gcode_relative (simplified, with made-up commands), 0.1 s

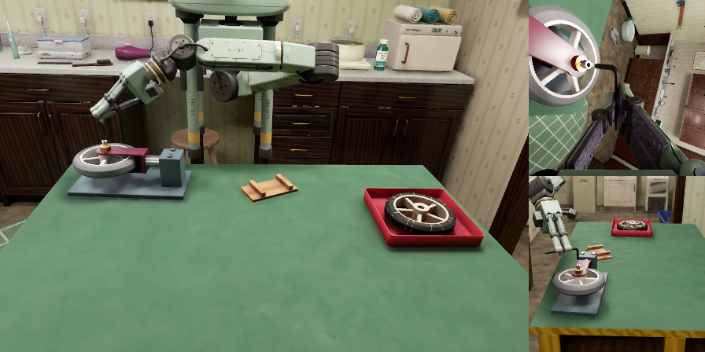R 589 -317 172, 37 -78 -51, 23 -45 86, 5. Base. Camera 1481 -32 486, -87 11 -48, 10 99 4

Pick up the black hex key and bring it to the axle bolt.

G91 G1 X0.0 Y-0.3 Z-0.8 A0.1 B-0.2 C-0.2 S0.0
